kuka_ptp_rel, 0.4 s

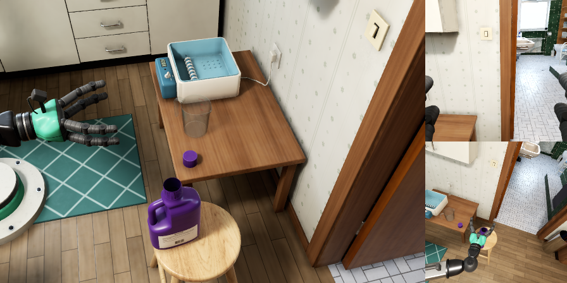R joints 62 115 115 89 -67 0, 626 -606 625, 100 9 -2, 9 -100 0, 126, tips 18 -74 147, 18 74 147, -18 74 147, -18 -74 147. Torso joints 720. Camera 668 -1299 1274, 19 64 -74, 97 -24 4

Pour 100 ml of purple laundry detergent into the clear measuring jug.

PTP_REL {A1 0.00, A2 -0.1, A3 0.0, A4 -0.06, A5 0.00, A6 0.02}
SET_torso({t1 -40.0})
